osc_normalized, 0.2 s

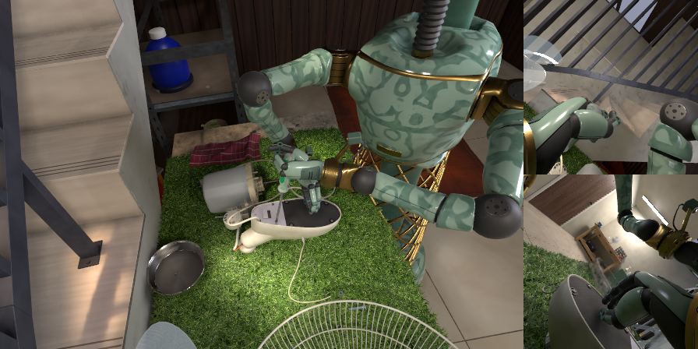R 286 -111 100, 37 36 -86, 37 79 49, 6, tips 12 31 103, 18 50 105, 4 50 105. L 329 -182 302, -27 -96 8, -96 26 -8, 0, tips 30 -57 88, 16 -31 53, 5 -31 51. Camera 730 144 740, -52 -48 -71, -60 79 -10

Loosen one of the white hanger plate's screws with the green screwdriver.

[0.003, 0.002, 0.003, 0.000, 0.000, 0.000, 0.24, 0.000, 0.000, 0.000, 0.000, 0.000, 0.000, 0.000, 0.000, 0.000, 0.108, -0.025, 0.019, -0.068, 0.068, 0.491, 1.00, 0.000, 0.000, 0.000, 0.000, 0.000, 0.000, 0.000, 0.000, 0.000]
